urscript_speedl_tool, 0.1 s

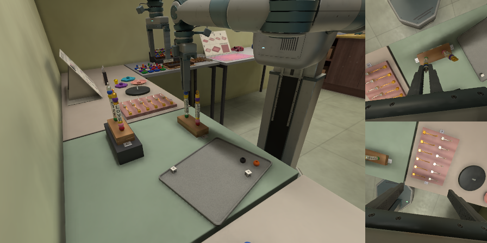R -118 146 967, 0 100 0, -62 0 78, 128. L 3 234 719, 0 100 0, 30 0 -95, 14. Base. Camera 400, -2 47 88, 100 4 0

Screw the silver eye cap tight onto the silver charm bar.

speedl(in_tool([0.000, 0.000, 0.000, 0.00, 0.00, 0.00]), a=5) # right
rq_move(0) # right
speedl(in_tool([0.000, 0.004, 0.000, -0.01, -0.01, 2.09]), a=5) # left
rq_move(239) # left
set_base([0.000, 0.000, 0.00])
